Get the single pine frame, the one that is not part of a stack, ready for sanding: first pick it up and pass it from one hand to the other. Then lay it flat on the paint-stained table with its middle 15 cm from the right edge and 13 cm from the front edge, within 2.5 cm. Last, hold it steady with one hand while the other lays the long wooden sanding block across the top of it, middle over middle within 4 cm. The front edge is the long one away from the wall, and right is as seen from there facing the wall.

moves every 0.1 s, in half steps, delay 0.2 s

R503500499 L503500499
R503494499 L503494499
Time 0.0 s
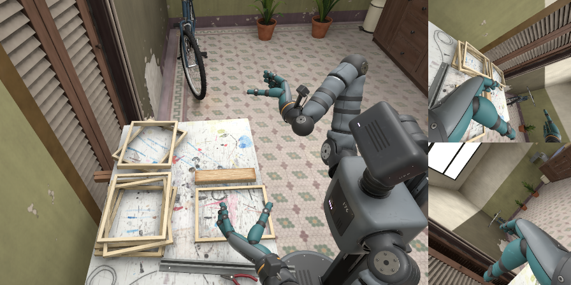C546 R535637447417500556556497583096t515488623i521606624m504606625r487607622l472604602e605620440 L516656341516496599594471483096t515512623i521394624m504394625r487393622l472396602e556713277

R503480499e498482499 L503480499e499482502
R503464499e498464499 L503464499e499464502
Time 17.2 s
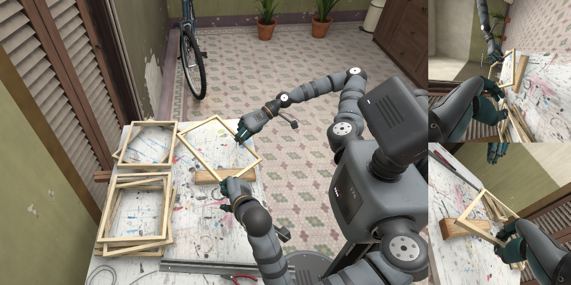C546 R525702448454589499425461447004t516542623i523560626m506562626r490543556l478542551e626647464 L504676359447580528469512406024t515473625i523434625m506434625r490459566l478461559e544688290

R521518545485530490500
R518520542487530491500
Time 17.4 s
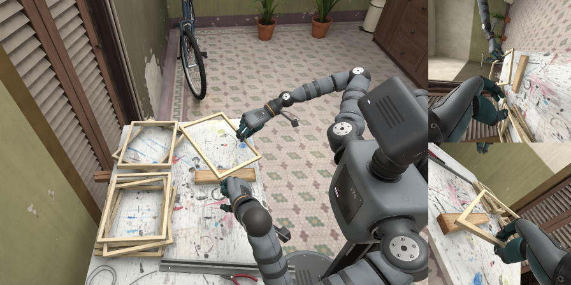C546 R527704452457590499420461455004t516542623i523560626m506562626r490543556l478542551e627646463 L504676359447580528469512406024t515473625i523434625m506434625r490459566l478461559e544688290

R517522539487532491500
R516526534488532489500
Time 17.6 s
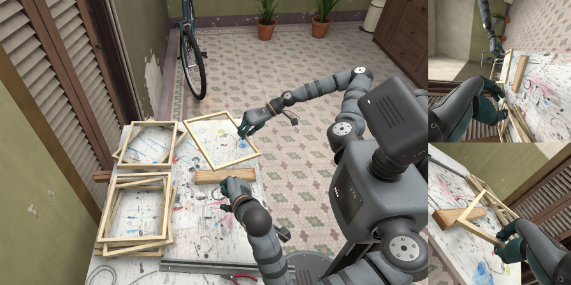C546 R529706457460592499413462467004t516542622i523560626m506562626r490543556l478542551e628645463 L504676359447580528469512406024t515473625i523434625m506434625r490459566l478461559e544688290

R512530527488530489500
R507532520488526489500t502515493
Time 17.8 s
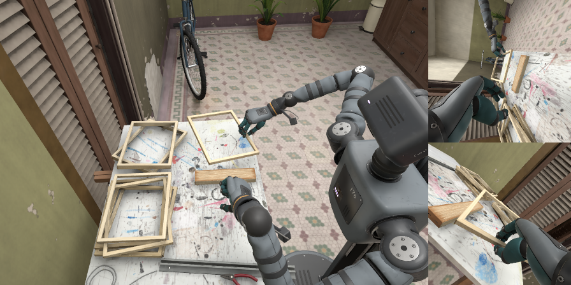C546 R531709461464593499409465480004t516542622i523560626m506561626r490543556l478542551e628643462 L504676359447580528469512406024t515473625i523434625m506434625r490459566l478461559e544688290

R505530512490524490500
R503522506492520493500
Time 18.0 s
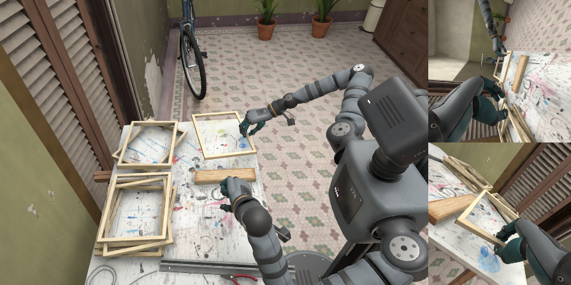C546 R531713464468595498406468492004t516542622i523560626m506562626r490543556l478542551e626642463 L504676359447580528469512406024t515473625i523434625m506434625r490459566l478461559e544688290

R504514502495512497500t502514494m500495498
R504508500498506499500
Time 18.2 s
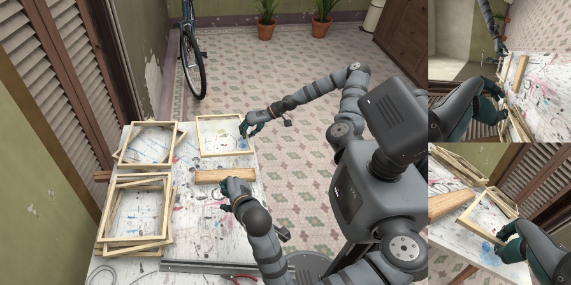C546 R532716465471596497404471501004t516542622i524561626m506562626r490543556l478542551e624641463 L504677359447580528469512406024t515473625i523434625m506434625r490459566l478461559e544688290

hold
Rt502515493
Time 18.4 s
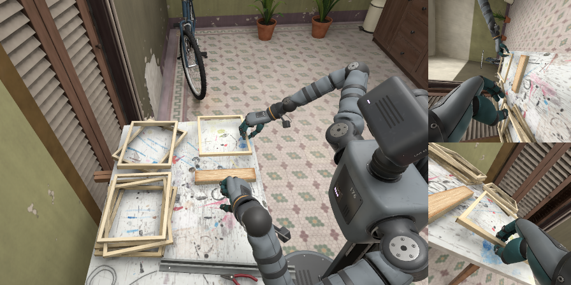C546 R532717465472596496404472503004t516542622i524561626m506562626r490543556l478542551e623641464 L504676359447580528469512406024t515473625i523434625m506434625r490459566l478461559e544688290

R501498498
hold
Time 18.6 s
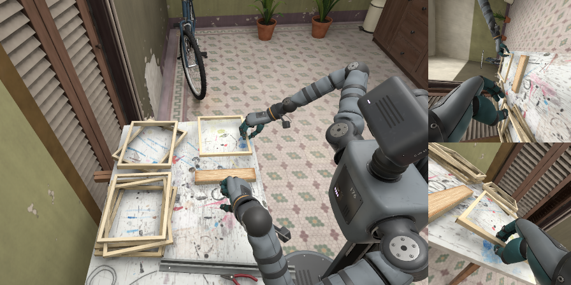C546 R532718465472596497404472504004t516543622i524561626m506562626r490543556l478542551e623641464 L504676359447580528469512406024t515473625i523434625m506434625r490459566l478461559e544688290

hold
R502506496507502492500
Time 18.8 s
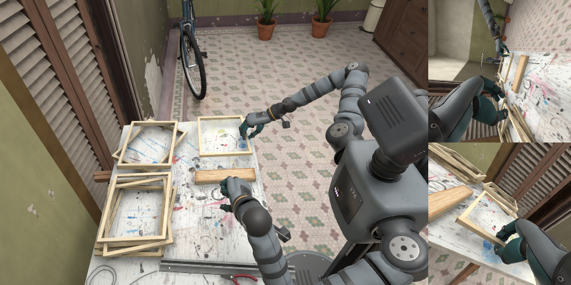C546 R532718465472596497404472504004t516543622i524561626m506562626r490543556l478542551e623641464 L504676359447580528469512406024t515473625i523434625m506434625r490459566l478461559e544688290

R502514492512504486500
R501520489511502488500
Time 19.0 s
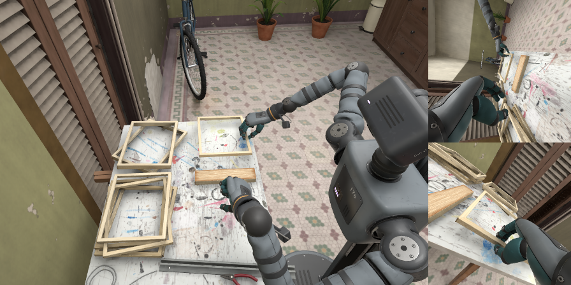C546 R532718465474597499403474504004t516543622i524561626m506562626r490543556l478542551e621638464 L504676359447580528469512406024t515473625i523434625m506434625r490459566l478461559e544688290

R502520492509502491500
R505518496506502494500
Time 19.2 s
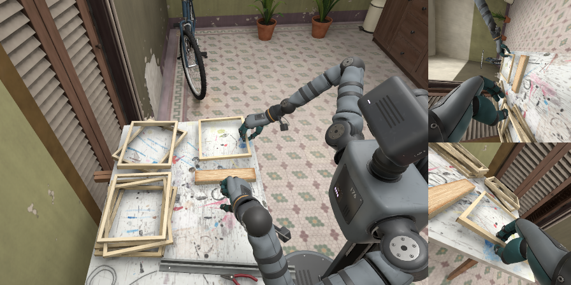C546 R532721464479598503402479504004t516543622i524561626m506562626r490543556l478542551e616635464 L504677359447580528469512406024t515473625i523434625m506434625r490459566l478461559e544688290

R504512497
R503504499
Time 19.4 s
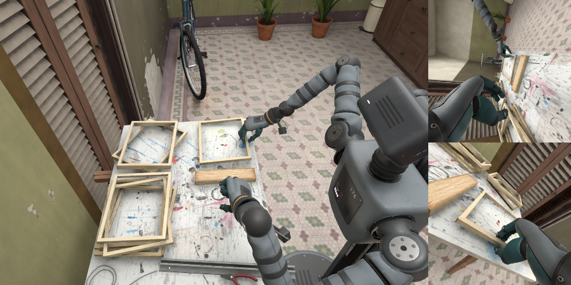C546 R532723464482598506402482504004t516543622i524561626m506562626r490543556l478542551e613634464 L504677359447580528469512406024t515473625i523434625m506434625r490459566l478461559e544688290

hold
hold
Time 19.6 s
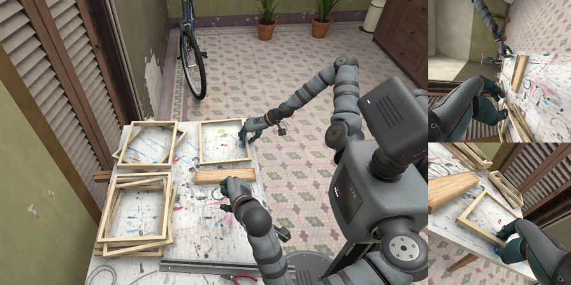C546 R532724464482598506402482504004t516543622i524561626m506562626r490543556l478542551e612635465 L504676359447580528469512406024t515473625i523434625m506434625r490459566l478461559e544688290

Rt501511495i499494498m500496499
R501496498t500504499i500498500m500499500
Rt500499500i500501500m500501500
R504496497501500503500t500499500i500501500
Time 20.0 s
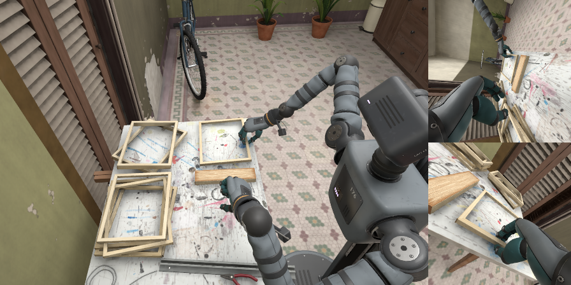C546 R532724464482598506402482504004t516543622i524561626m506563627r490543556l478542551e612635465 L504676359447580528469512406024t515473625i523434625m506434625r490459566l478461559e544688290

R504486497502498505500t500498500i500501500m500502500
R504472497501498510500t500498500i500502500m500502500
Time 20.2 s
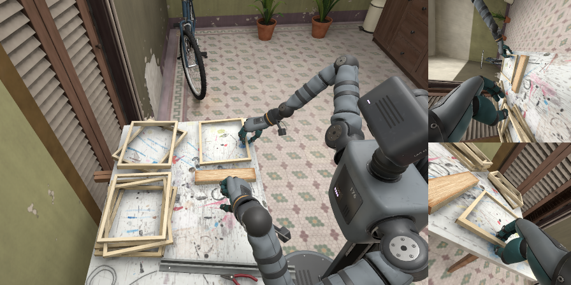C546 R532723464482598506402482504007t516541622i524563626m506564627r490543556l478542551e613635465 L504676359447580528469512406024t515473625i523434625m506434625r490459566l478461559e544688290

R505458496502496517500t500493500i499505499m500505499r500499501l500499501
R502450492503492520500t500485502i499510499m500509499r500500503
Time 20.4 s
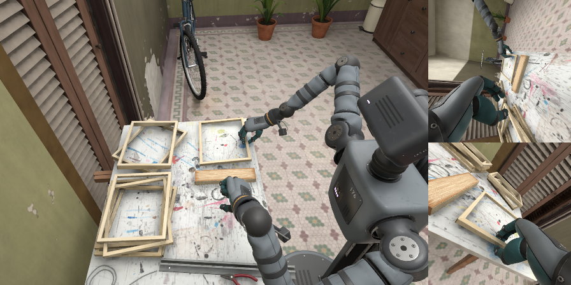C546 R532721464479598506402479503009t516540622i524563626m506565627r490543556l478542551e616635464 L504677359447580528469512406024t515473625i523434625m506434625r490459566l478461559e544688290

R497456480507484517500t500480502i500513499m500513499r500499504l501498505
R491470470512476516500t500478502i501515500m500515500r500498507l501499504
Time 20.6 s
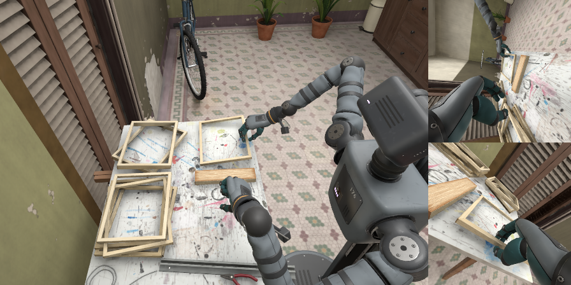C546 R532716463472596506404472501016t516536622i523566626m506568626r490542557l478541551e623637462 L504676359447580528469512406024t515473625i523434625m506434625r490459566l478461559e544688290

R487482466515470510500t500479501i501516500m500516500l501499506
R485490465515468506500t500485500i500511500r500499505
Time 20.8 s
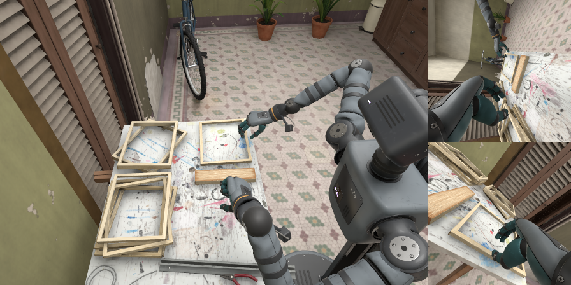C546 R531712461465594507406466493038t515523624i523576625m506577626r490542560l478540554e626639462 L504676359447580528469512406024t515473625i523434625m506434625r490459566l478461559e544688290

R485494465513468505500r500500502l500499503
R485496465514470503500r500500501
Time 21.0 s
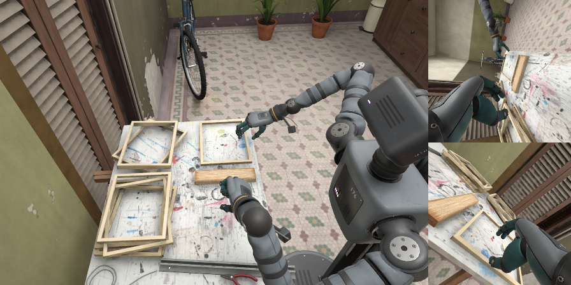C546 R529710457461592509409464480062t515509625i524586626m507587626r490540564l479540557e626641462 L504677359447580528469512406024t515473625i523434625m506434625r490459566l478461559e544688290

R485496465516470504500l500500501
R486496463516468504500
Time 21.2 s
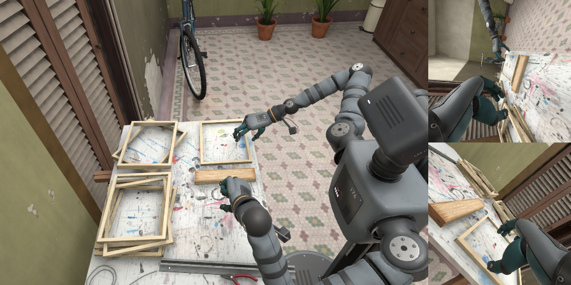C546 R527710454459591509413464467069t515505625i524589625m507590626r490540565l479539559e625642464 L504677359447580528469512406024t515473625i523434625m506434625r490459566l478461559e544688290

R485494465516468504500
R486496463514470503500m500499500e480518512
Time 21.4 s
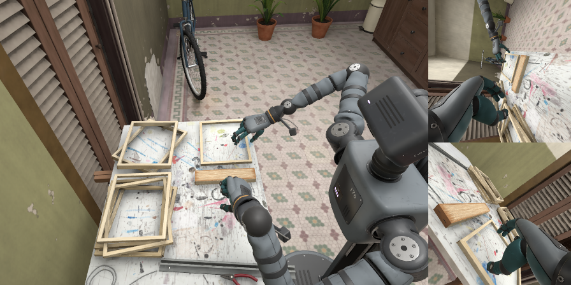C546 R525709450456590509418465454070t515504624i524589625m507590626r490540566l478539559e623643465 L504676359447580528469512406024t515473625i523434625m506434625r490459566l478461559e544688290

R486496463513470505500e475520512
R485494465513468505500e473516512
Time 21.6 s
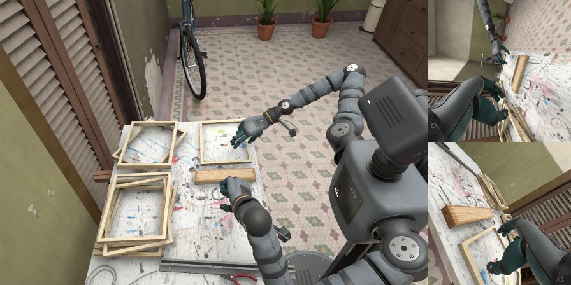C546 R523709446454588509425467443070t515504624i524589625m507590626r490540566l478539559e620645466 L504676359447580528469512406024t515473625i523434625m506434625r490459566l478461559e544688290

R485496465514468503500e470514513 Le498502508
R485496465516470504500e465516510
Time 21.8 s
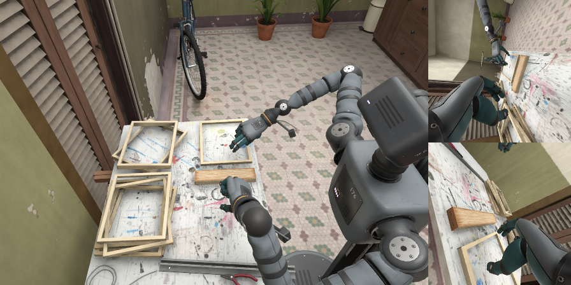C546 R521709442452587508433469432070t515504624i524589625m506589626r490540566l478539560e618647467 L504676359447580528469512406024t515473625i523434625m506434625r490459566l478461559e544688290

R486498463516470504500e465516510
R486498463516468504500e465514510
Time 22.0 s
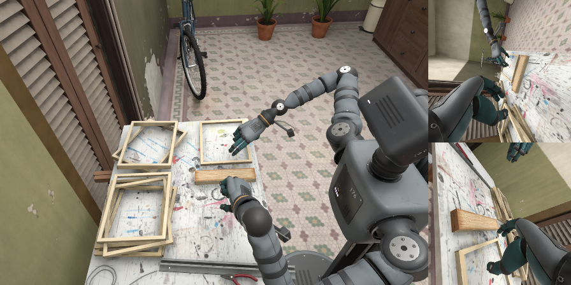C546 R519708438450586507442473423070t515504624i524589625m506589626r490540566l478539560e615648468 L504677359447580528469512406024t515473625i523434625m506434625r490459566l478461559e544689290

R485500465514468503500
R485502465514470503500
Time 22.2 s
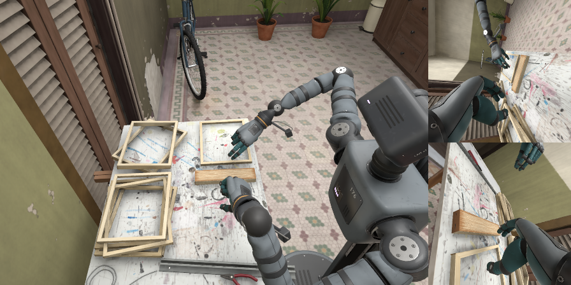C546 R517708434447585507453477415070t515504624i524589625m506589626r490540566l478539560e611649469 L504676359447580528469512406024t515473625i523434625m506434625r490459566l478461559e544689290

R485504465515470506500
R485508465516468504500
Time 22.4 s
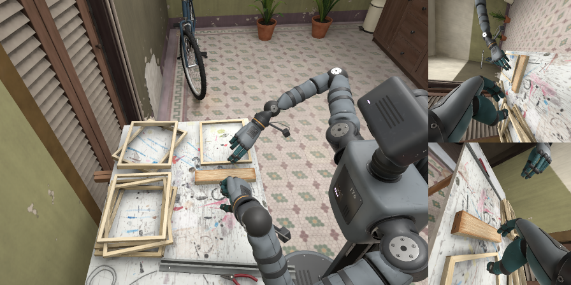C546 R515708430446584505464482409070t515504624i524589625m506589626r490540566l478539560e607651470 L504677359447580528469512406024t515473625i523434625m506434625r490459566l478461559e544689290

R485512465514468503500
R487514466514472503500
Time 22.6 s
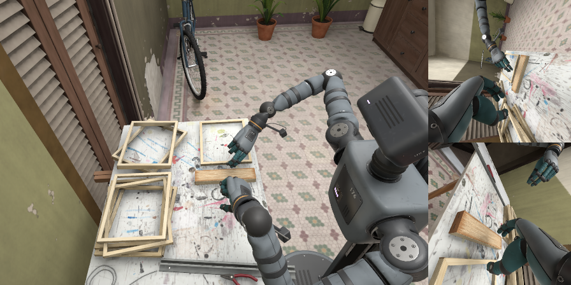C546 R513709425443582503479489403070t515504624i524589625m506589626r490540566l478539560e602654471 L504676359447580528469512406024t515473625i523434625m506434625r490459566l478461559e544689290

R489514469513474505500
R491514475510478503500
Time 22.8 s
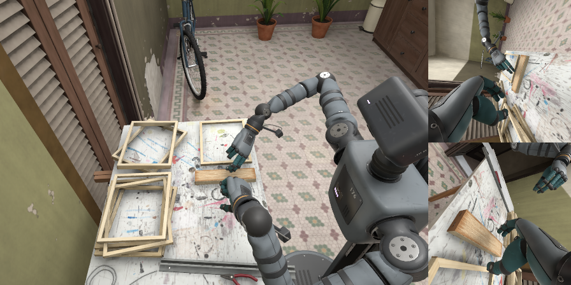C546 R511711422443582501487492401070t515504624i524589625m506589626r490540566l478539560e597657471 L504676359447580528469512406024t515473625i523434625m506434625r490459566l478461559e544689290

R494512481506484501500
R498508487506490501500
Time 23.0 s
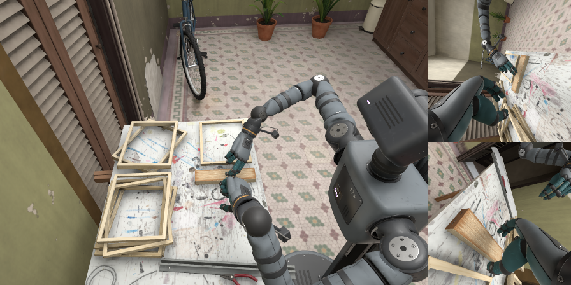C546 R510712419441581499497497400070t515504624i524589625m506589626r490540566l478539560e594660471 L504676359447580528469512406024t515473625i523434625m506434625r490459566l478461559e544689290

hold
hold
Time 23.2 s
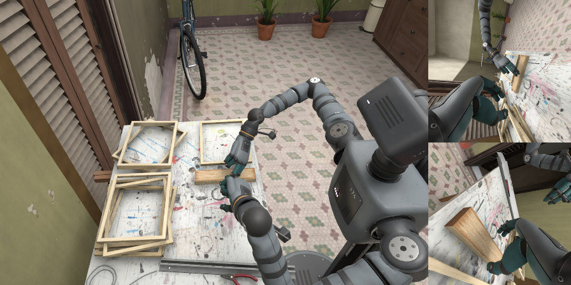C546 R509714418441581498502499400070t515504624i524589625m506589626r490540566l478539560e592662471 L504676359447580528469512406024t515473625i523434625m506434625r490459566l478461559e544689290

R501498498
hold
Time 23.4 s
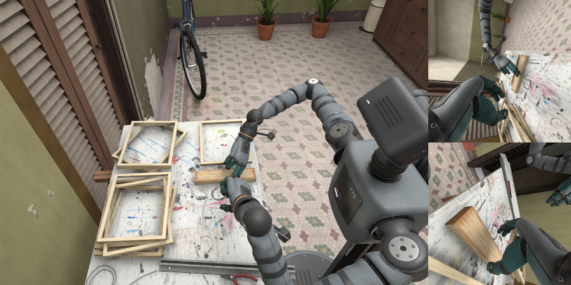C546 R509714417441581498503500400070t515504624i524589625m506589626r490540566l478539560e592662471 L504676359447580528469512406024t515473625i523434625m506434625r490459566l478461559e544689290

R501502498
R497514496
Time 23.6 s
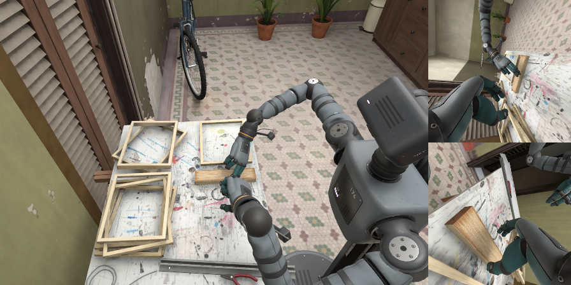C546 R509714417441581498503500400070t515504624i524589625m506589626r490540566l478539560e592662471 L504676359447580528469512406024t515473625i523434625m506434625r490459566l478461559e544689290

R493526496
R494532499
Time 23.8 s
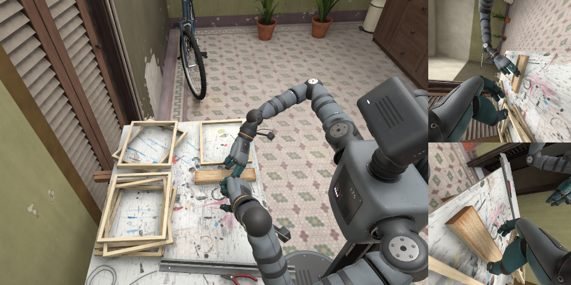C546 R508715417441581498503500400070t515504624i524589625m506589626r490540566l478539560e591662471 L504676359447580528469512406024t515473625i523434625m506434625r490459566l478461559e544689290

R498532499
R501524498
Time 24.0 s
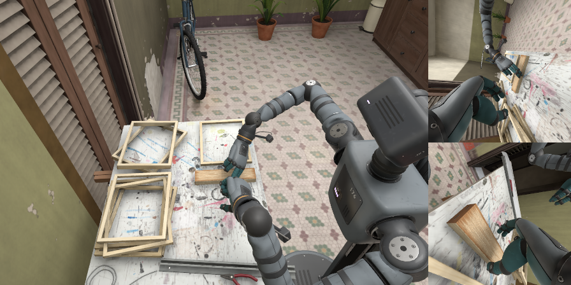C546 R507719417441581498503500400070t515504624i524589625m506589626r490540566l478539560e589664471 L504677359447580528469512406024t515473625i523434625m506434625r490459566l478461559e544689290

R503516499
R504508497
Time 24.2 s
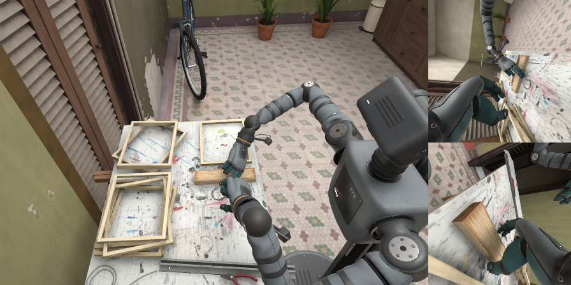C546 R507722417441581498503500400070t515504624i524589625m506589626r490540566l478539560e589665470 L504677359447580528469512406024t515473625i523434625m506434625r490459566l478461559e544689290

hold
hold
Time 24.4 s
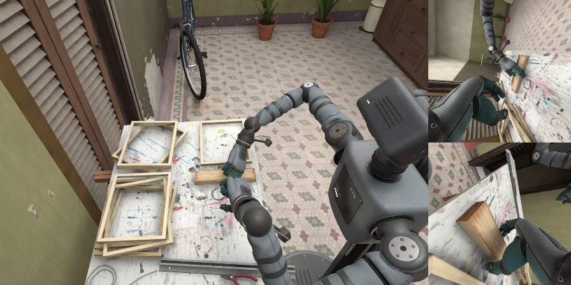C546 R507723417441581498503500400070t515504624i523589625m506589626r490540566l478539560e589665470 L504676359447580528469512406024t515473625i523434625m506434625r490459566l478461559e544689290

Rt500505500i500495500m500495499
hold
R501500498500500500500t500505500i500495500m500495500
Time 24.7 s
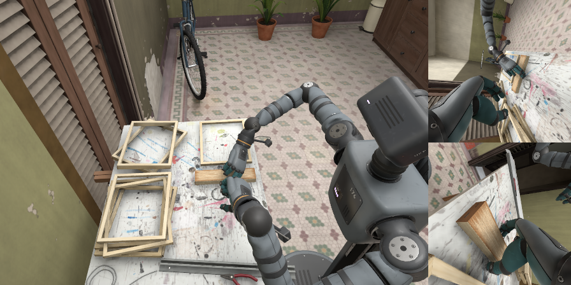C546 R507723417441581498503500400068t515505624i523588625m506588626r490540566l478539560e589665470 L504676359447580528469512406024t515473625i523434625m506434625r490459566l478461559e544689290

Rt499504500i501495500m500495500
Rt499504500i501495500m500495500
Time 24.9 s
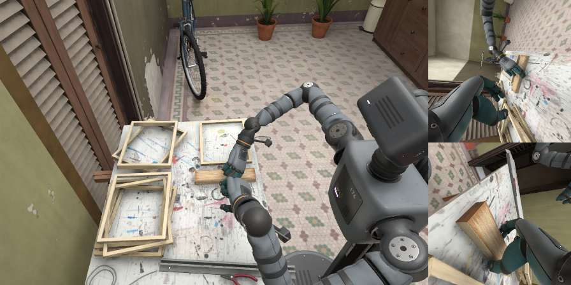C546 R507723417441581498503500400061t516509624i523585625m506584625r490540566l478539560e589665470 L504677359447580528469512406024t515473625i523434625m506434625r490459566l478461559e544689290

Rt500499500i501495500m500495500
R503500499i500495500m500495500
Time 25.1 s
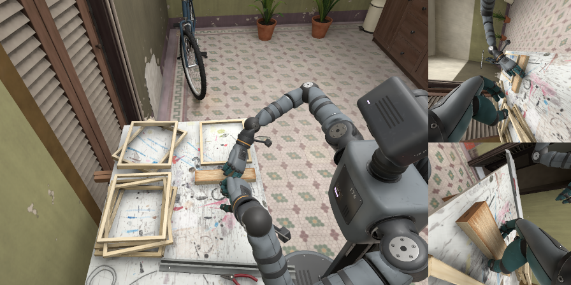C546 R507723417441581498503500400056t515510624i523583625m506581625r490540566l478539560e589665470 L504676359447580528469512406024t515473625i523434625m506434625r490459566l478461559e544689290

Ri500495500m500495500
Ri500495500m499500500
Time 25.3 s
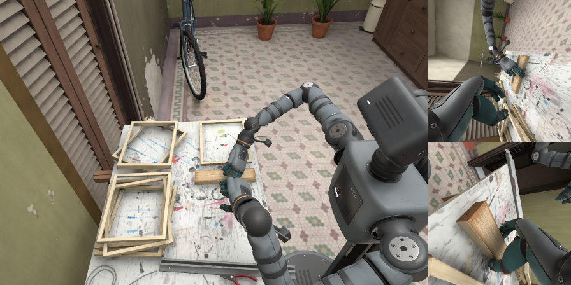C546 R507723417441581498503500400055t515510624i523580625m506578625r490540566l478539560e589665470 L504676359447580528469512406024t515473625i523434625m506434625r490459566l478461559e544689290

Ri500495500m500501500
Ri500495500
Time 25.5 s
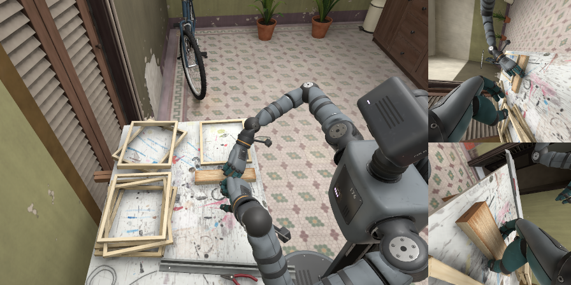C546 R507723417441581498503500400054t515509624i523578625m506577625r490540566l478539560e589665470 L504676359447580528469512406024t515473625i523434625m506434625r490459566l478461559e544689290

Ri501499500
Rt500509499i500497499m500496499l500500499
Rt501518498i500493499m500492498r500500497l501500497
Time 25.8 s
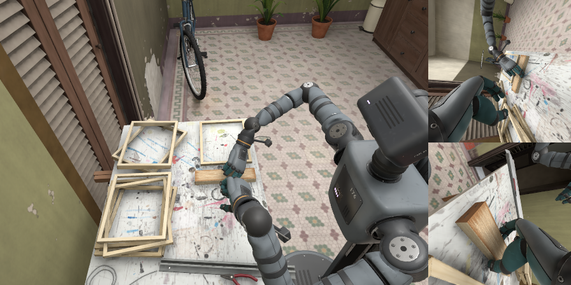C546 R507723417441581498503500400054t515509624i523576625m506578625r490540566l478539560e589665470 L504676359447580528469512406024t515473625i523434625m506434625r490459566l478461559e544689290

Rt501524497i499488498m500489497
Rr500500497l501501497
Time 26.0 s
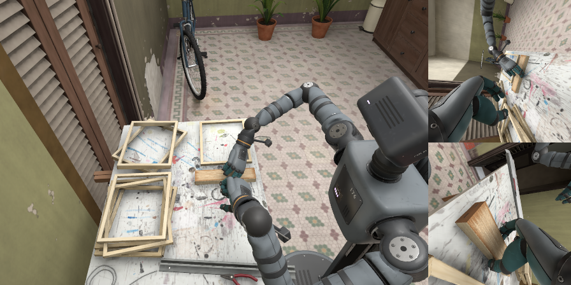C546 R507723417441581498503500400050t515511624i523576625m506577625r490540565l479539558e589665470 L504676359447580528469512406024t515473625i523434625m506434625r490459566l478461559e544689290

R503494499t501523497i499486498m499487497r500500497l501501498 L502504508501498498500
R501482498l500500498 L505512525501496498500
